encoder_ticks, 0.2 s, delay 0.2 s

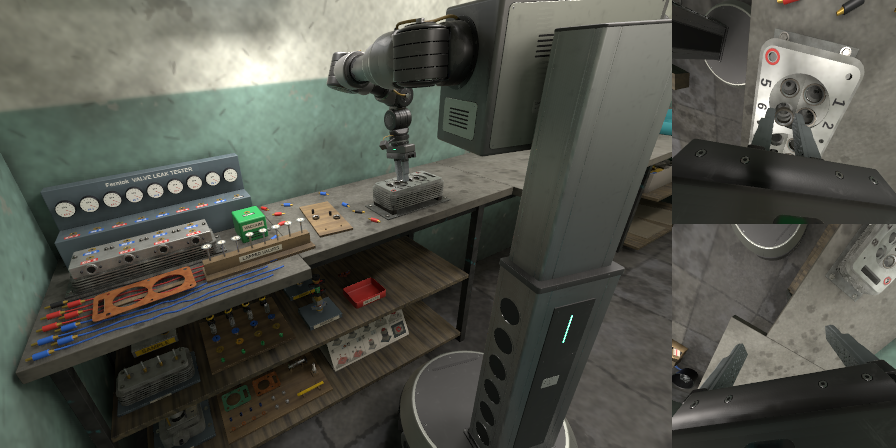R joints 123 35 -127 123 -62 14 -158, 450 -261 1102, 0 0 -100, 48 88 0, 110. L joints 86 11 -110 86 -69 8 89, 489 96 917, -17 -4 -98, 95 25 -18, 26. Torso joints 839. Base. Camera -598 597 1341, 87 -19 -45, -24 -97 -6
3447,2444,607,3451,1344,2204,246,110,3023,2178,796,3023,1260,2134,3062,26,839,0,0,2048

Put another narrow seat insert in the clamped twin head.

3446,2443,607,3451,1343,2204,247,110,3021,2180,795,3024,1262,2131,3060,20,839,0,0,2048
